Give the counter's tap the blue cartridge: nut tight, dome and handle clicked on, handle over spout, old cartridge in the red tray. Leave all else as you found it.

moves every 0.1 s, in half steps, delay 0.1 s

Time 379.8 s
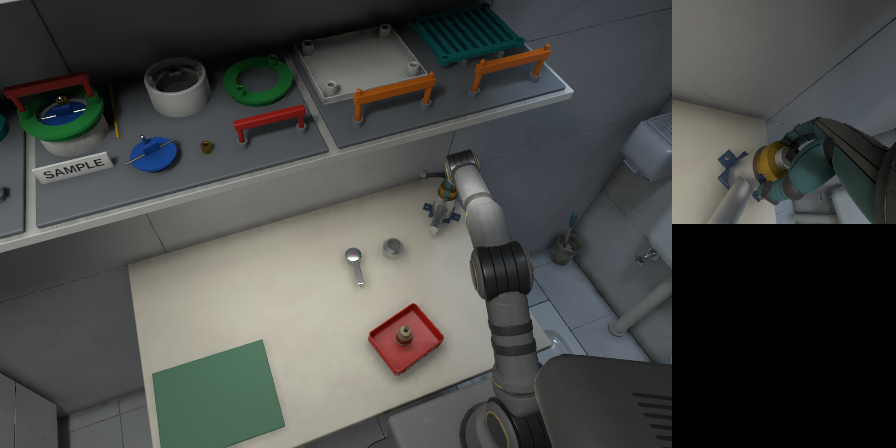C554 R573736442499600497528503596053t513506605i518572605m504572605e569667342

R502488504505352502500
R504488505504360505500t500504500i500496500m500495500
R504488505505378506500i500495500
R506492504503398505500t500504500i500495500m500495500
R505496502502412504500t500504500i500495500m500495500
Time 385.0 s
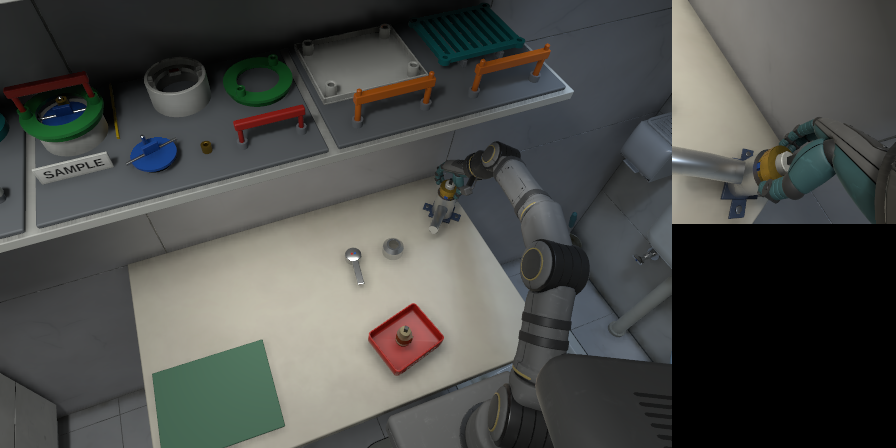C554 R572735442502600499438502578048t513509605i517570606m503569606e592675347

R504500500499436503500t500499500i500495500m500494500
R504502498i500495500m500494500
R503502496498486501500t499502500i500498500m500498500
R503502496500498500500t500515498i500491498m501495498
R503502496500502500500t501526495i500484497m501491497
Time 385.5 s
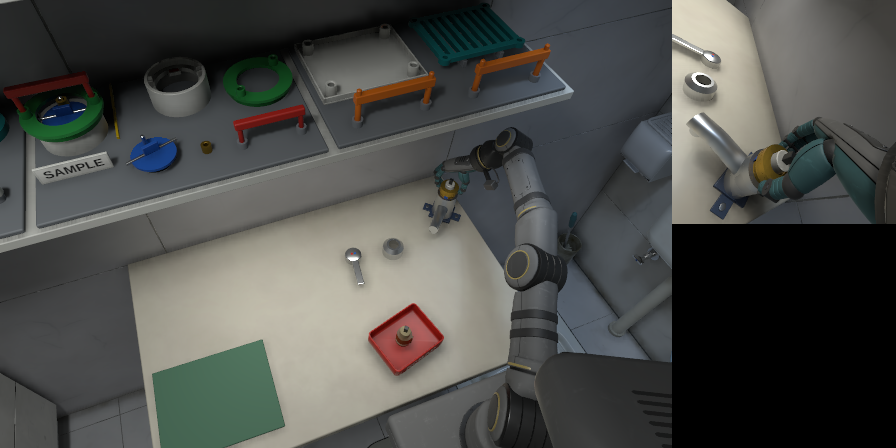C554 R573735443500600500412500547043t513508605i517565606m503564606e592692355

R501500497500506500500t502530493i500480495m501488496
R501500497498526501500
R499500498498554501500t503529492i499478494m501486496
R501500497500578500500t504530492
R501500497499602498500i499480495
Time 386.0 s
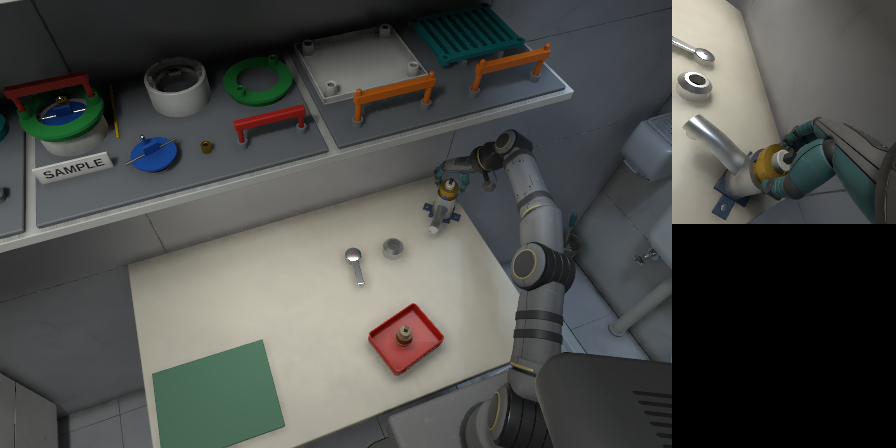C554 R573735443500600500417500556039t511512605i518564605m503563605e594686352

R502502495499622498500
R502502495500636500500
R502502495500642500500t507531492m500488497
R502502495501646502500
R503502496503646501500
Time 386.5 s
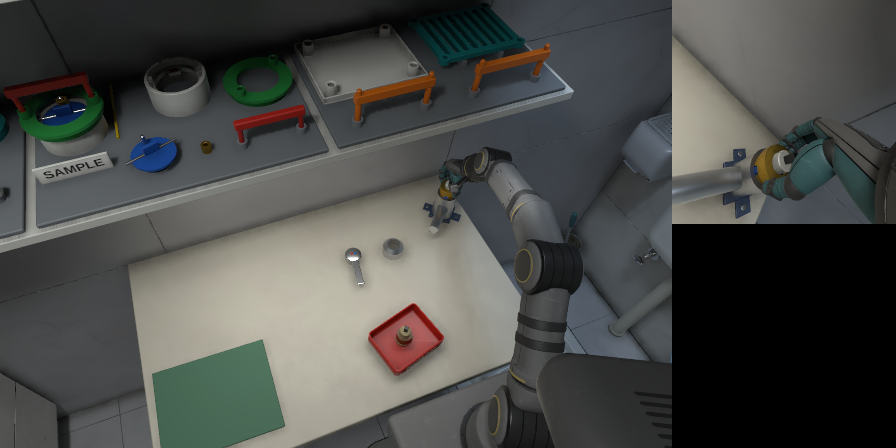C554 R573735443501600498478502598039t510512604i519564605m503563605e583667343

R501500497503648501500
R501498497504646498500t506529492i498478494m501487496
R499498498503636496500
R497498499503620496500
R497498499503606496500
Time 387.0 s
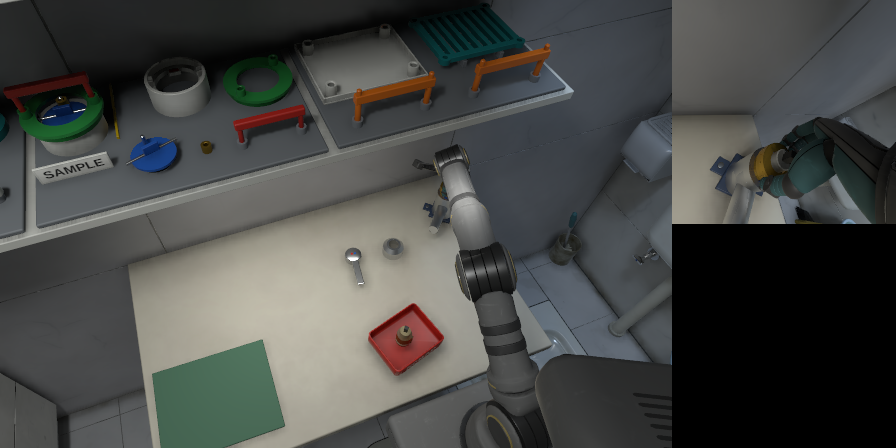C554 R574735442498600499567502574039t515512605i518564605m502562605e560674344

R497500499501578497500
R497500499502548499500
hold
R497500499500510500500
hold
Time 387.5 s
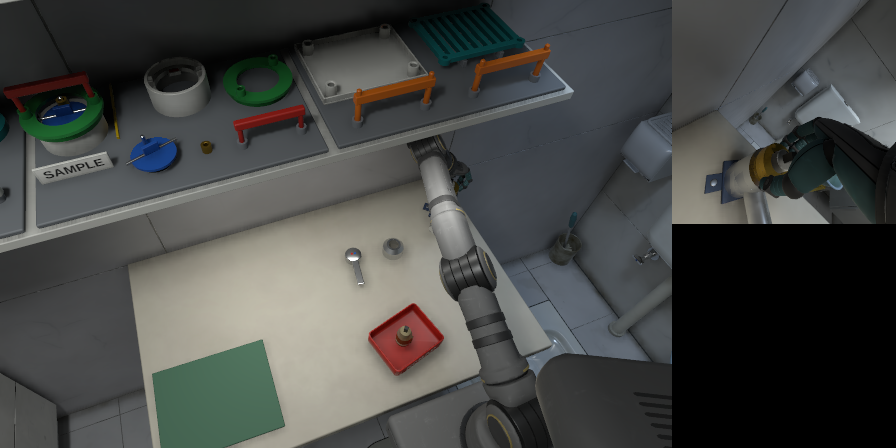C554 R574735442500600500594500534039t515512605i518565605m502562605e559690353

Rt502529492m502488497
hold
hold
Rt501527493i499480495m501489496
R498500501503502501500t500512499i500491499m500495499
R498500501503504501500t500499500i500501500m499500500
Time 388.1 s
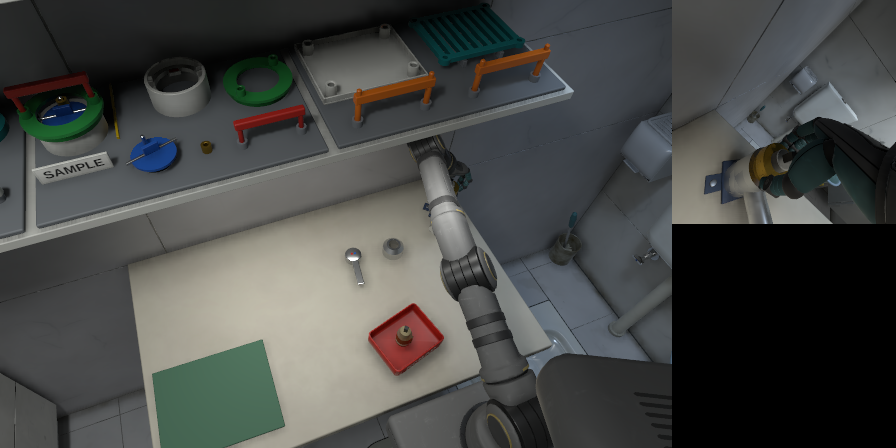C554 R574735442500600499595500533039t515512605i518565605m503563606e560691353

R498500501503500501500m500501500
R498500501500480500500t500498500i500501500m501501500
R500500500500456500500t500498500i500501500m501501500
R500500500500434500500t500496500i500503500m500503500
R502500499501416502500t499495500i500507500m501508499
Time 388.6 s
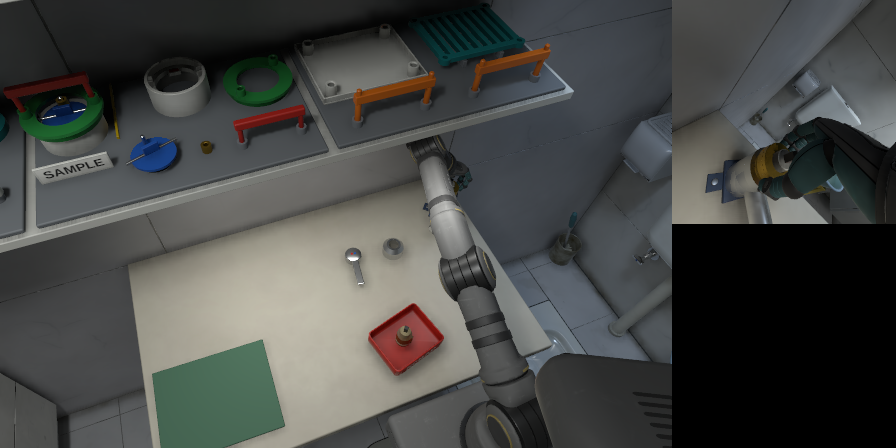C554 R573735442500600499592500540044t514510605i518568605m502566606e558687351

R501500497501394502500i500505500
R501500497501374502500t499499500i500501500m501504499
R501500497501360502500m501500500
R499498498502356499500t499501500m500499500
R500496500503354501500m500499500
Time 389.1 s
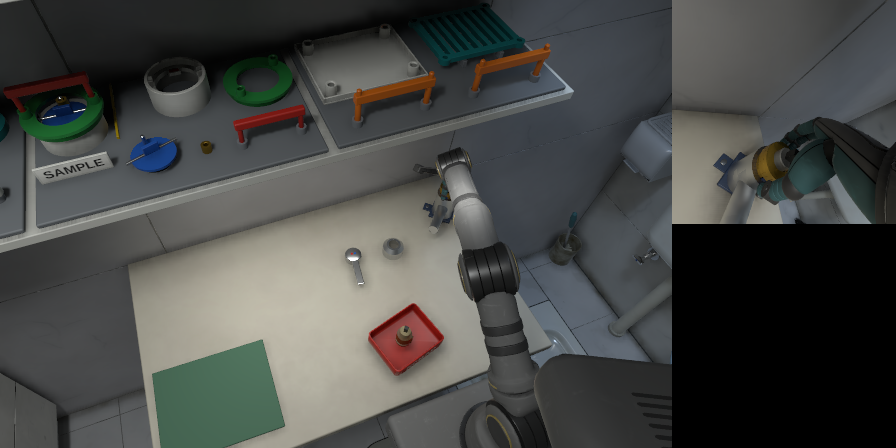C554 R573736442499600498544502590054t513506605i518572605m503573605e564669342

R499492503504354500500
R502488504504352503500
R504486505504362505500t500504500i500496500m500495500
R506488504503380507500
R508492503503398505500t500504500i500496500m500495500
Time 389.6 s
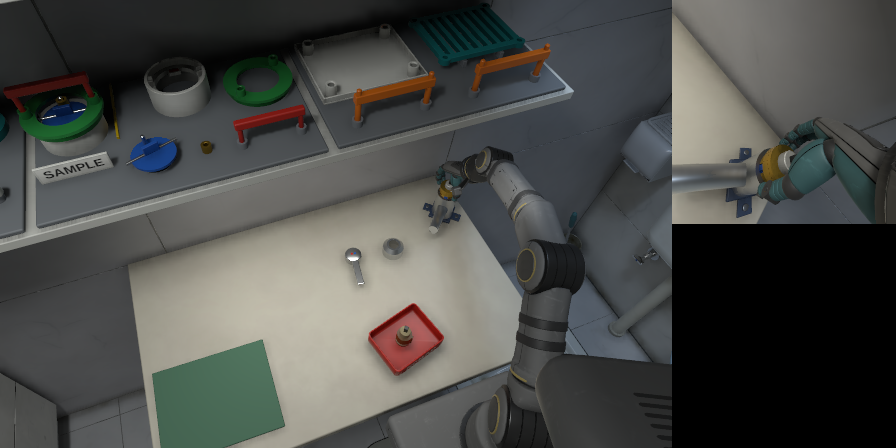C554 R572736442502600498451503587051t513507605i518571605m503571605e589671345

R507496501502412504500t500499500i500495500m500495500
R506500499501436502500i500495500m500495500
Ri500495500m500495500
Ri500499500m500499500
R503502496498498501500t500510499i500493499m500497499
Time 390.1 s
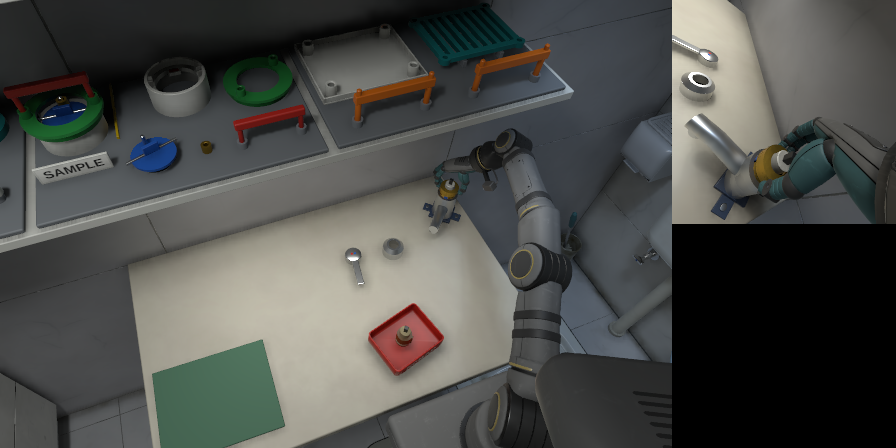C554 R573735442501600500412500548044t513508605i518565606m503564605e592690354

R501500497498504501500t501521497i500486497m500493498
R502500499500508500500t502530493i499479495m500489497
R502498499500528500500t502528493i499480495
R502500499500554500500t502529492i499478494m501487497
R502500499500578500500
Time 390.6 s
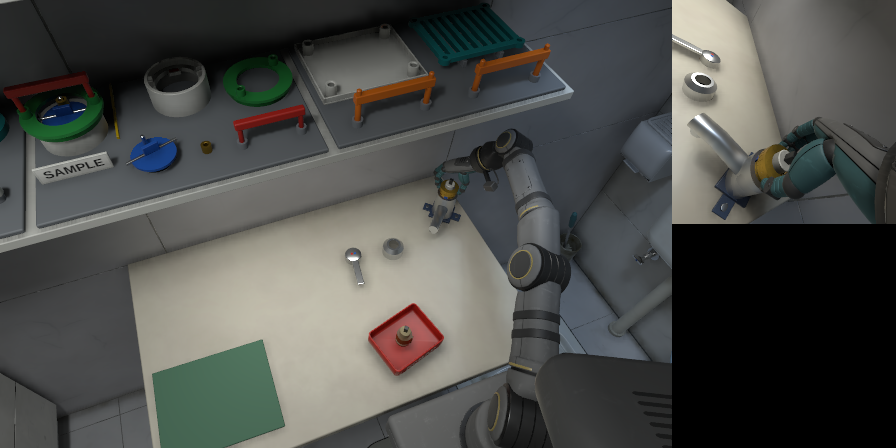C554 R573735442500600500413500550039t513512604i518564605m503564605e593689354

R501500497500600500500m501488497
R501502497499620498500t503530492
R503502496499634498500
R503502496500640500500
R503502496501642502500
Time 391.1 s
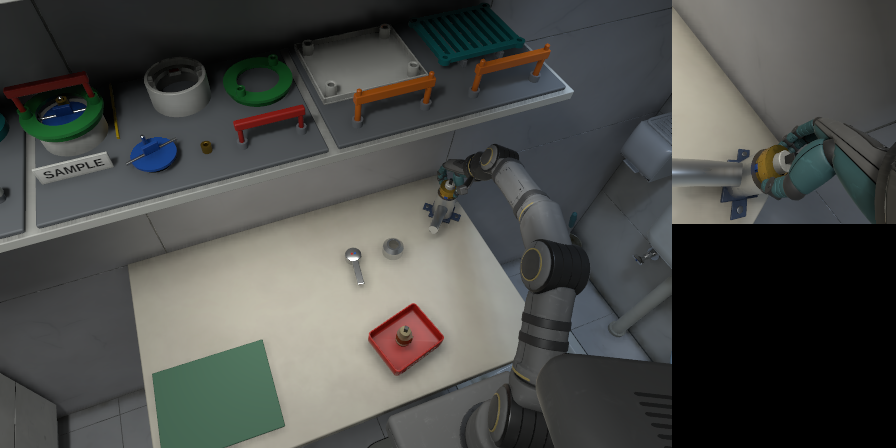C554 R573735442501600499462501592039t511512604i518563605m503564605e588669344

R503500496503644501500
R503500496502646499500
R501498497501646497500
R499498498500634496500
R499498498500618496500
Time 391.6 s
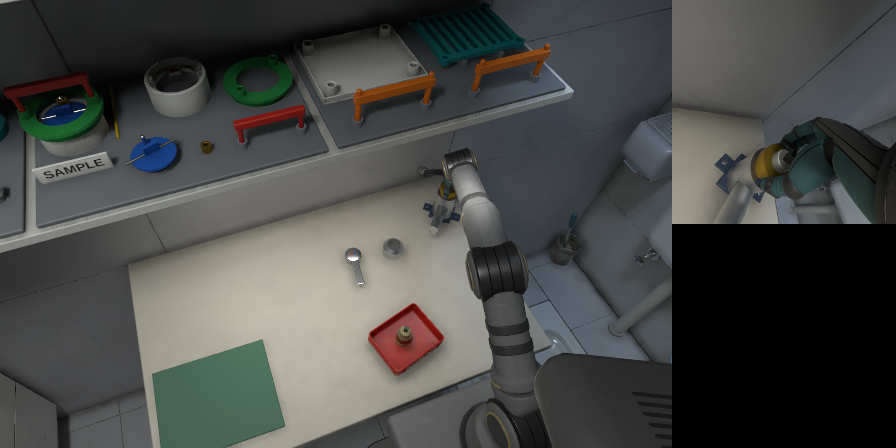C554 R574735442498600499553502585039t514512604i518564605m503564605e563670343

R499498498500604496500
R498500496501578497500
hold
hold
hold
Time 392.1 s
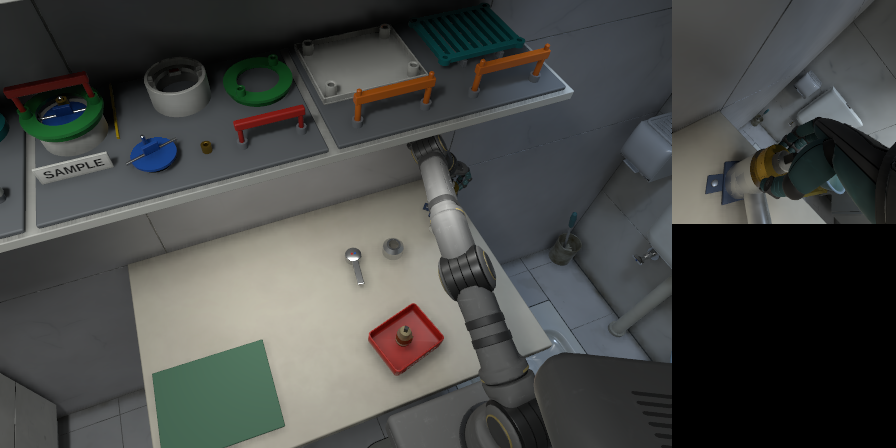C554 R574735443500600500594500535039t513512604i518564605m503563605e559689352

hold
hold
R496500497498502501500t502527493i499481495m501489497
Rt501513499i499491499m500495499
Rt500499500i499500500m499500500
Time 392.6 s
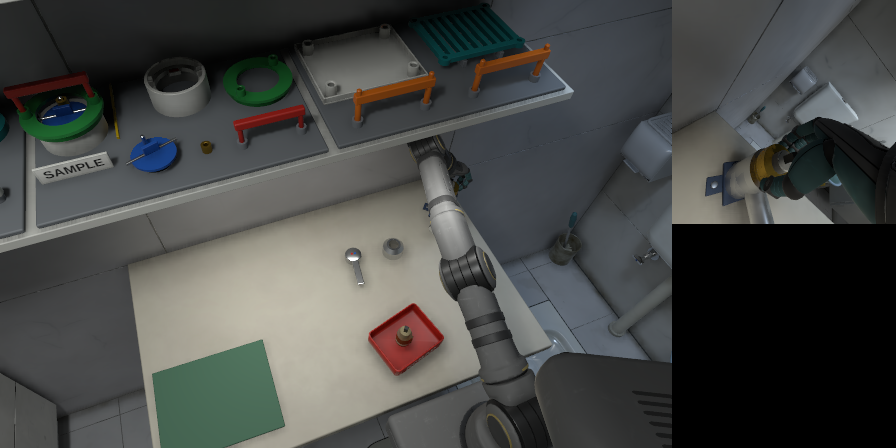C554 R574735442500600500595500532039t514512604i519564605m503563605e560691353

R497500499500498500500i500501500m500501500
R498500501500478500500t500498500i500501500m500501500
R500500500500454500500t500498500i500501500m500502500
R499500498500432500500t500496500i500503500m500503500
R499500498500414500500t499495500i500506500m501507500
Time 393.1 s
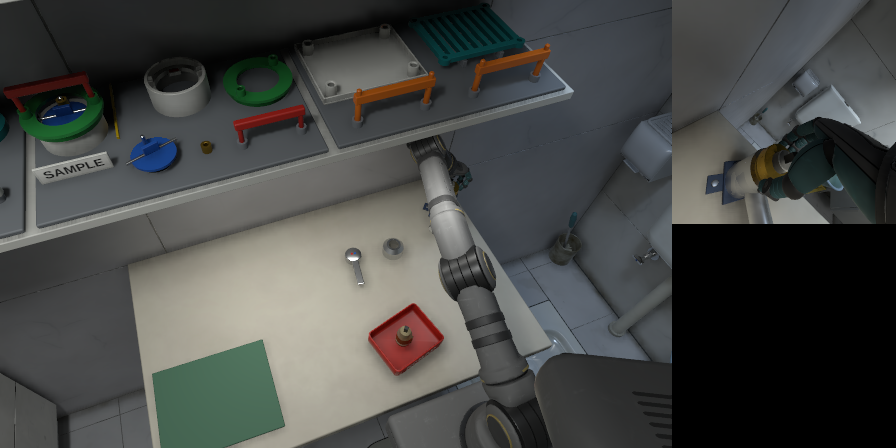C554 R573735443500600500592500539044t514509605i518567606m503566606e558688351

R498500496500392500500t499497500
R499500498500374500500t499499500i499502500m500503500
R498500496500360500500t499501500
R499500498501356502500
R500496500503354501500
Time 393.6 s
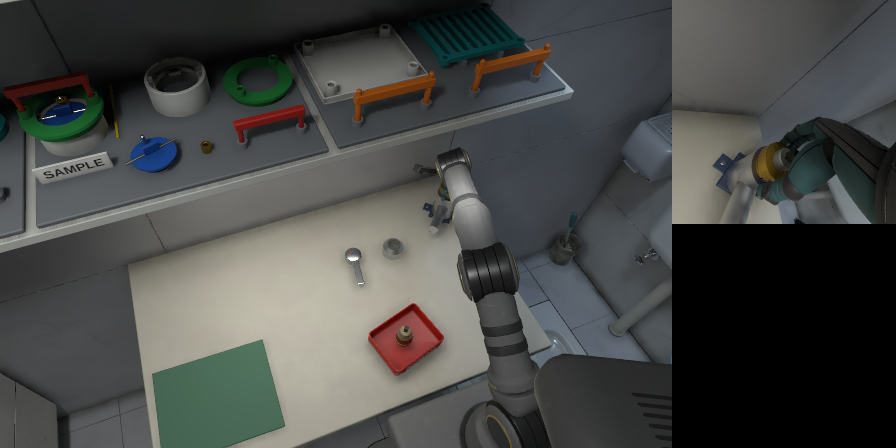C554 R573736442500600498544502590053t513506605i518572606m503572606e564669342

R501492502503354501500
R502488504505352502500
R504488505504360505500t500504500i500496500m500495500
R506490504503380507500
R506492504503398505500t500504500i500496500m500495500
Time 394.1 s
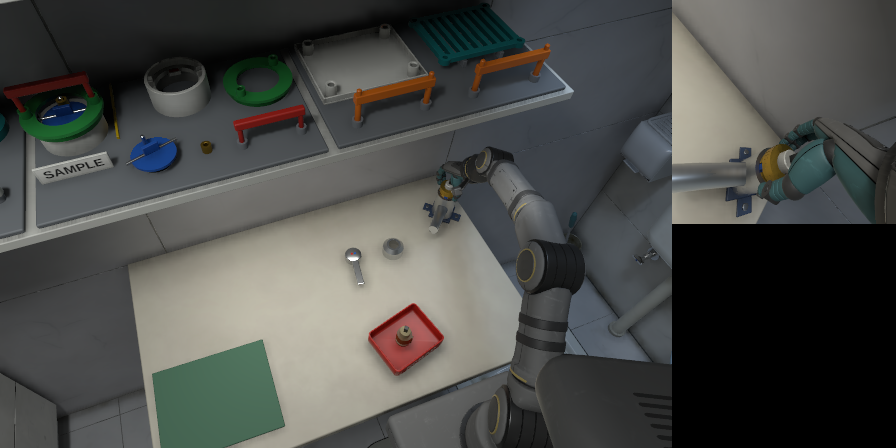C554 R572736442502600498451503587051t513507605i518571606m503571606e589671345

R505496502502412504500t500504500i500495500m500494500
R504500500501436502500t500499500i500495500m500494500
R504502498i500495500m500494500
R503502496498486501500t499503499i500498499m501498499
R503502496498498501500t500515498i500490498m501495498
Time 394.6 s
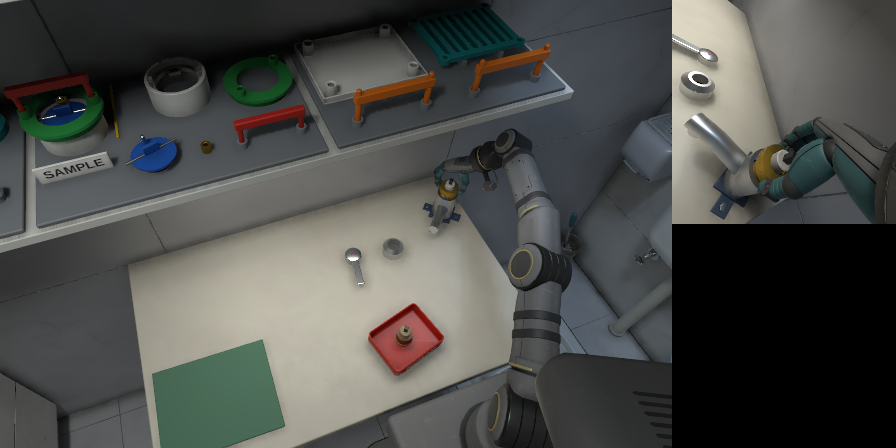C554 R573735443501600500412500548043t513508605i518565606m503564606e592690354

Rt501526495i500483496m501491497
R503500496500506500500t503530493i500479495m501488496
R501498497500528500500t503528493
R501500497500554500500t503529492i499478494m501487496
R501500497500578500500
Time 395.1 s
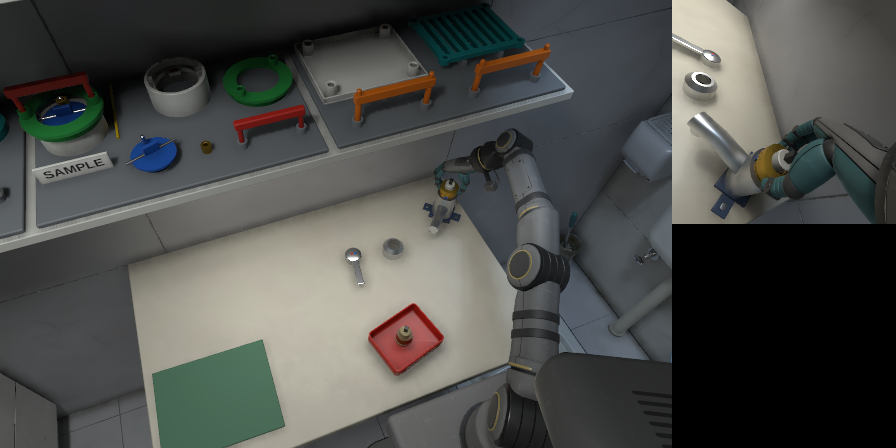C554 R573735442500600500413500550039t513512604i519564605m503563605e593689354

R501500497497602499500
R501502497497622499500
R503502496500636500500t506530493i498480495m500487497
R505502496500644500500
R505502496503646501500
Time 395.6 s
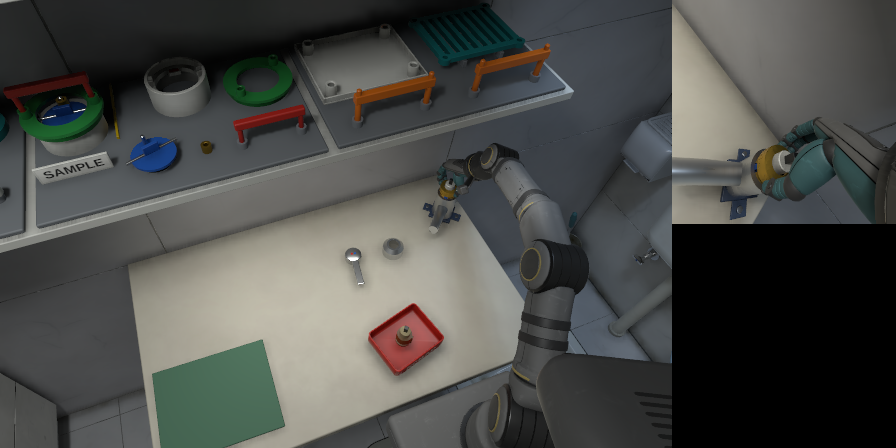C554 R573735443501600498461502592039t510511604i519563605m504563605e588670344

R503502496503646501500
R503500496504646498500
R501498497504646498500
R499498498503636496500
R499498498503620496500
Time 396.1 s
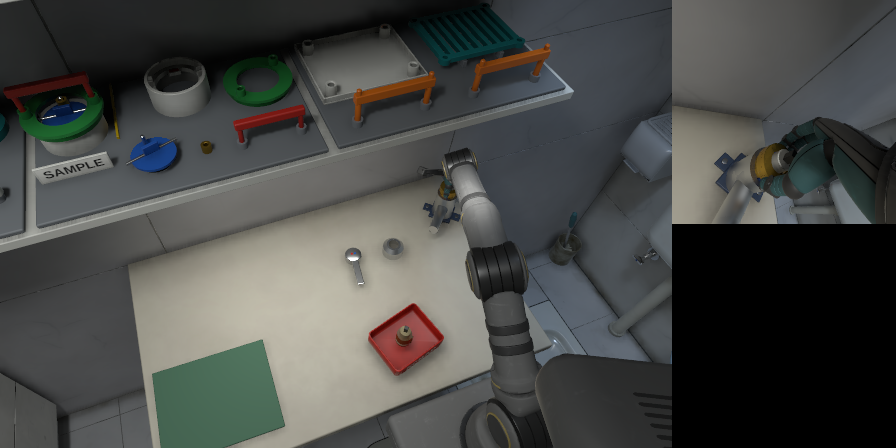C554 R574735442499600498552502585039t514512605i519564605m503563605e562670343

R497498499501606497500
R496500497502580499500
hold
hold
hold
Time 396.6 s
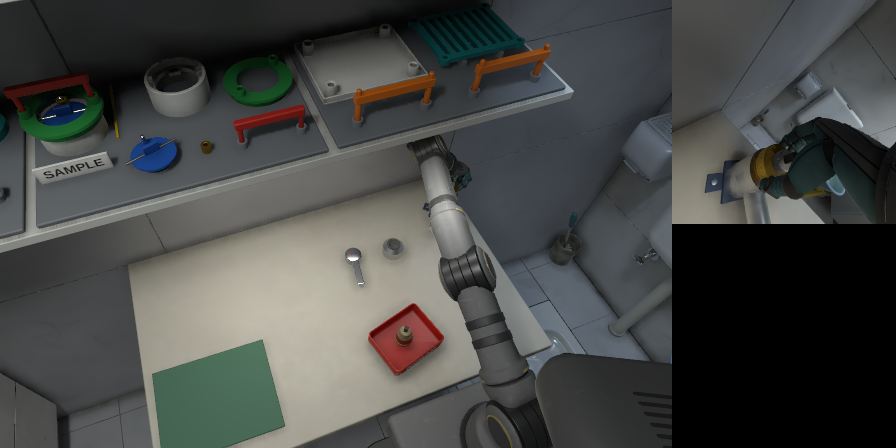C554 R574735442500600500593500536039t514512605i519564605m503563606e559689352

R497500499500504500500
hold
hold
hold
Rt503526494i498480495m501488497
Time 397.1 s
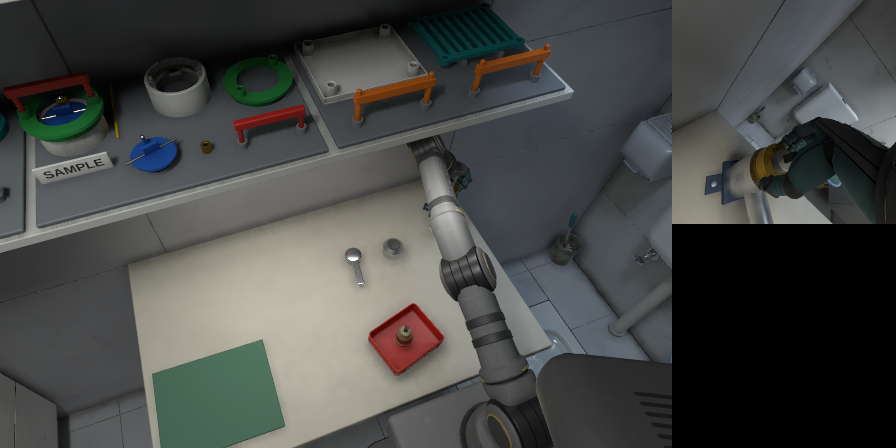C554 R574735442500600500594500533039t514512605i519564606m503563606e560691353

R497500499501504502500t501512499i499491499m500495499
Rt500499500i501500500m499500500
R497500499501502502500t500499500i501501500m500501500
R500500500500480500500t500498500i500501500m500501500
R500500500500456500500t500498500i500501500m501501500
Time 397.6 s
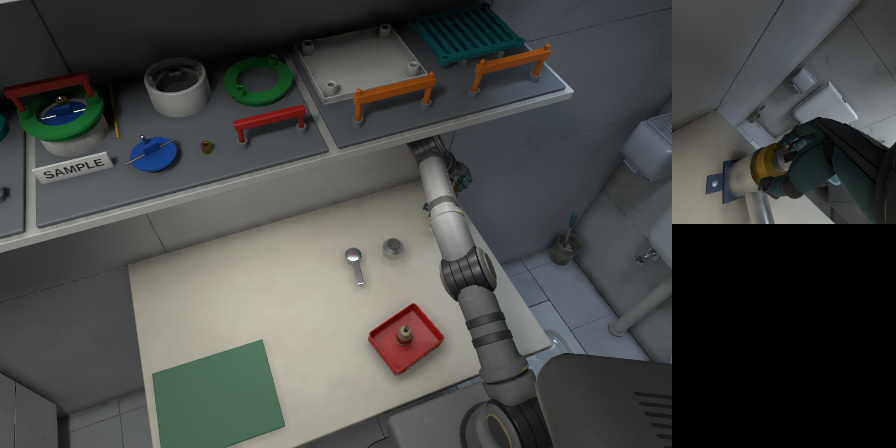C554 R573735442500600500595500532043t514511605i519567606m502565606e560692353

R500500500502434499500t500496500i500502500m501503500
R499500498503416501500t499494499i499506499m501507499
R501500497501394502500t499496500m501507499
R501502497501374502500t499499500i499502500m500503499
R501502497501360502500
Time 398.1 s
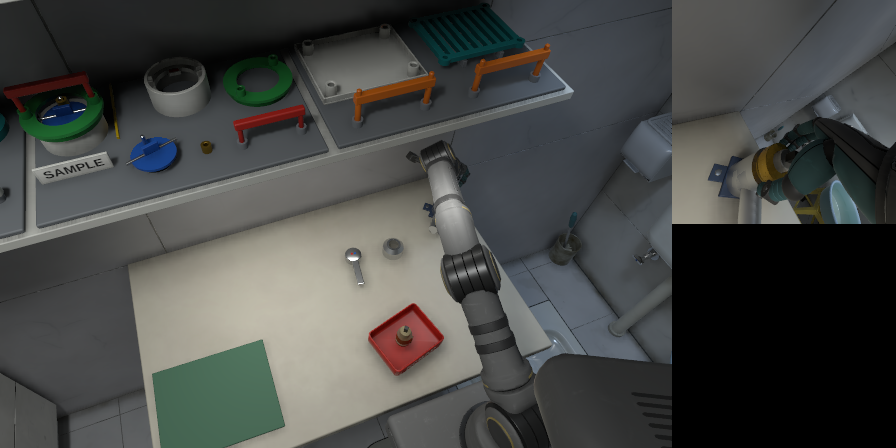C554 R573735442500600499573501568054t514506604i518572605m504572606e557676345

R499500498503356501500
R500494500502354499500
R501490502504354500500
R502488504505352502500
R504486505504362505500t499505500i500496500m500495500
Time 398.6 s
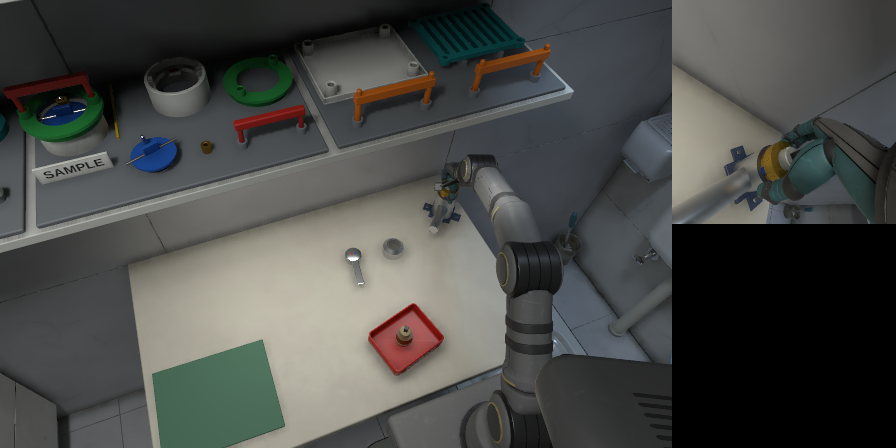C554 R573737441501600497488503599054t513506605i518572606m503573605e580666342

R507488506504380505500
R508492503503398505500i500496500m500495500
R507496501500412504500t500504500i500496500m500495500
R506500499499436503500t500499500i500495500m500495500
Ri500495500m500495500
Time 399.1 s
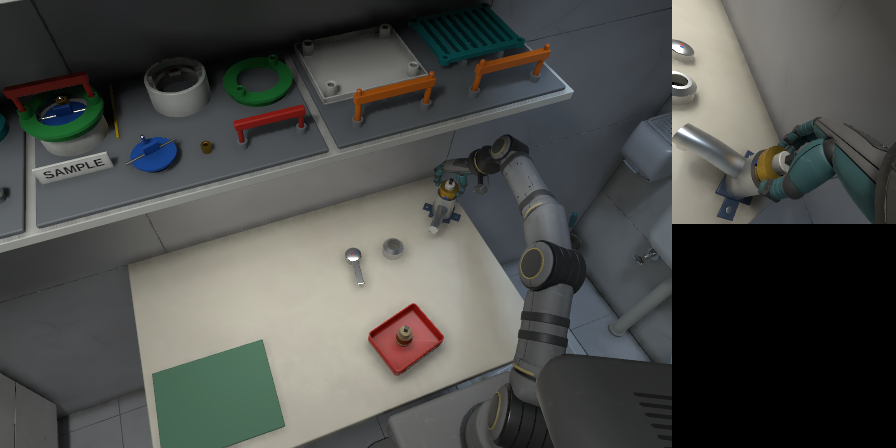C554 R573735442501600500420501560045t513509605i518567606m503567605e594683351

R503502496500486500500i500494500m500498500
R503502496500498500500t500509499i500493499m500498499
Rt501521497i500487497m500494498
R504502498498506501500t502530493i499480494m501490497
R502500499498526501500i499479494
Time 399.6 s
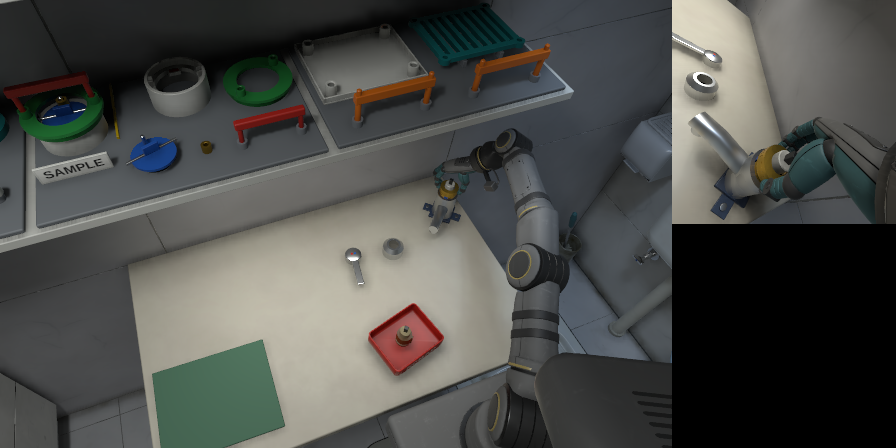C554 R573735442500600500412500547041t513511604i518565606m503564605e592690354

R502500499498554501500t503529492i499478494m501488497
R502500499500578500500t503530492
R501500497499602498500
R501502497499620498500
R503502496499634498500
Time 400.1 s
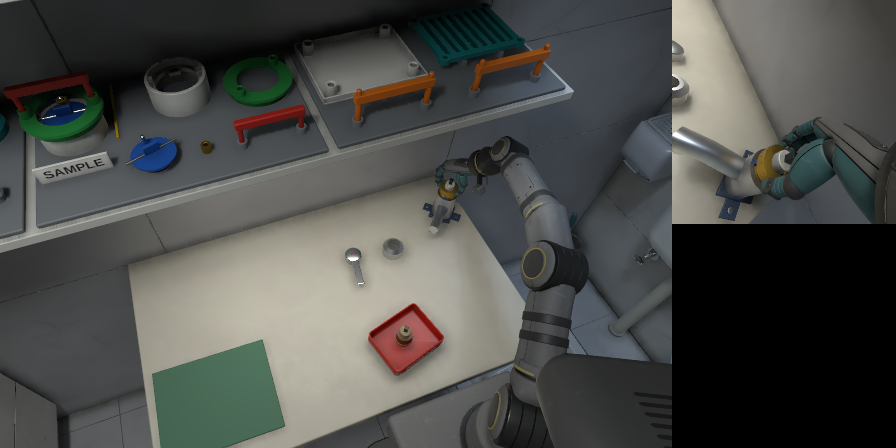C554 R573735442500600499433501574039t512512604i519564605m504563605e593677348

R503504496500640500500
R503502496501644502500t506529492
R503502496503644501500
R503500496502646499500
R501498497503644496500
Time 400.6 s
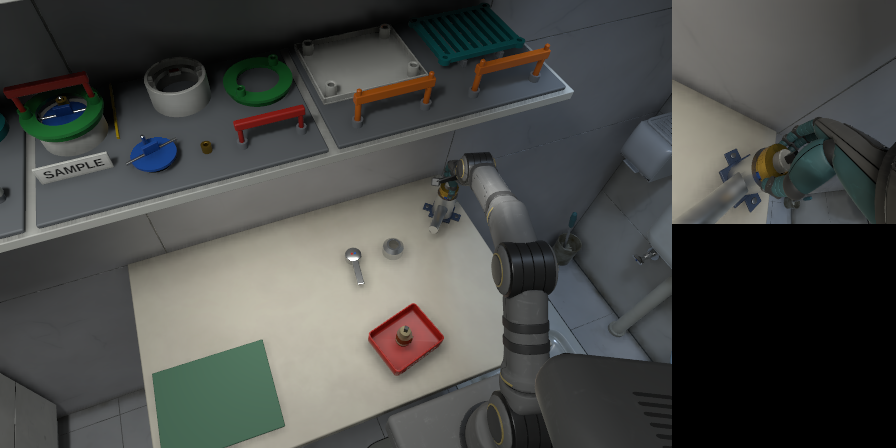C554 R573736442499600498517502599039t513513604i519565605m504564605e572666342

R499498498502634495500
R497498499502618495500
R497498499500604496500
R496500497499578498500
R496500497499548498500
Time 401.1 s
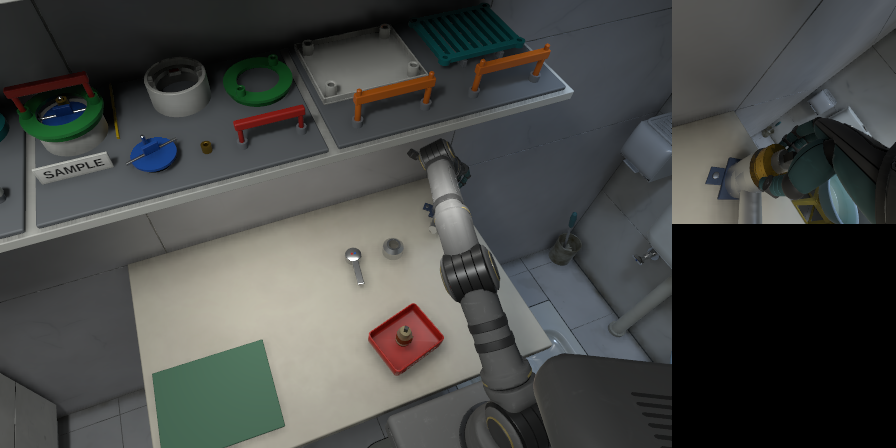C554 R574735442499600500586501551039t515512604i519564605m504563605e557682348

R496500497500522500500
hold
hold
Rt501530492
Rt501527493i498480495m500490497
